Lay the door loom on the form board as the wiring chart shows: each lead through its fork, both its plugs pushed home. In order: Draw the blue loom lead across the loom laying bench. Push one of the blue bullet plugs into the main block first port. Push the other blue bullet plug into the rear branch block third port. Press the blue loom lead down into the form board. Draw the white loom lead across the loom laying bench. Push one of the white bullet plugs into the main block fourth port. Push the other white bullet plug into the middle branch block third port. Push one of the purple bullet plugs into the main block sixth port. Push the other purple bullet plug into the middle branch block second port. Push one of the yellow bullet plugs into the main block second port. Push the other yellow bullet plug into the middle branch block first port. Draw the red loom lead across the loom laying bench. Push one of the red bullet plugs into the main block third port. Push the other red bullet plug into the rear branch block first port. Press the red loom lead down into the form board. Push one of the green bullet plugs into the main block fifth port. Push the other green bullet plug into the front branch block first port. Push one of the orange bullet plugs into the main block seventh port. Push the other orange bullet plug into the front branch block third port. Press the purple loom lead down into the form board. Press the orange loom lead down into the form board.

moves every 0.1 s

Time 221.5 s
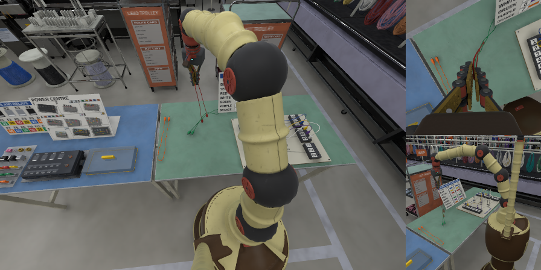C557 R492620418503599512596501472002e525538310 E487557

R503440498502481499500
R502450499503481500500
R501462499502484500500
R502473499502487500500
R502485499501491500500
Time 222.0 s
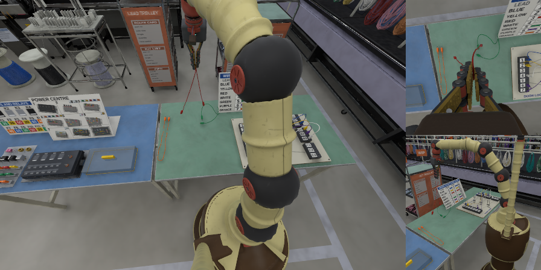C557 R493597418499599516600501501002e527535306 E487557

R502493499501494500500
hold
hold
hold
hold
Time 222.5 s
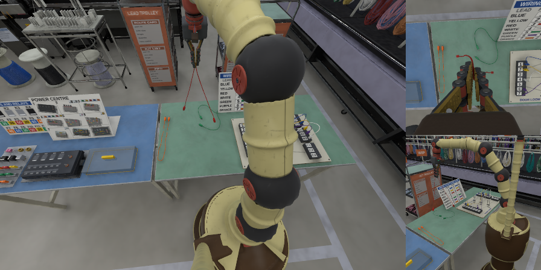C557 R493595418498599517600500507002e527534306 E487557

hold
hold
hold
hold
hold
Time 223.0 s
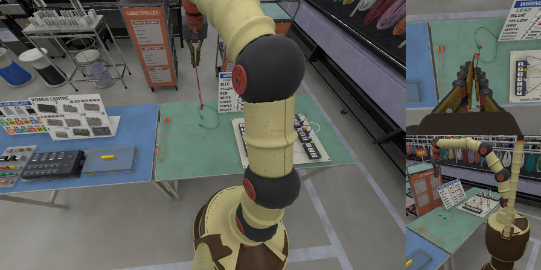C557 R493596418499599517600500507002e527534306 E487557

hold
hold
hold
hold
hold
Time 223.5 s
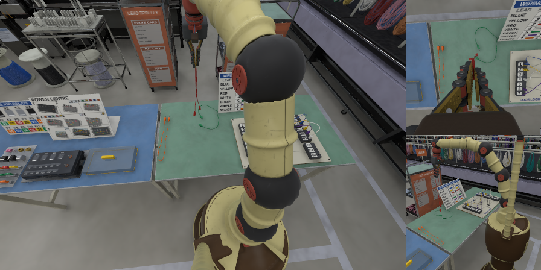C557 R493596418498599517600500507002e527534306 E487557

hold
hold
hold
hold
hold
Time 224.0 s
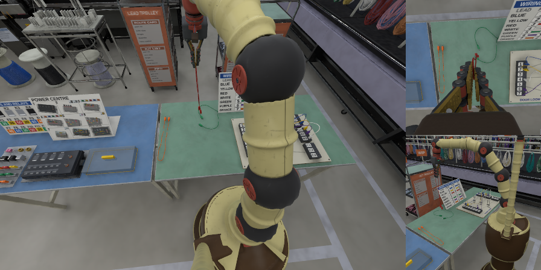C557 R493596418498599517600500507002e527534306 E487557

hold
B500498500
B499491500
B497480500
B496467500
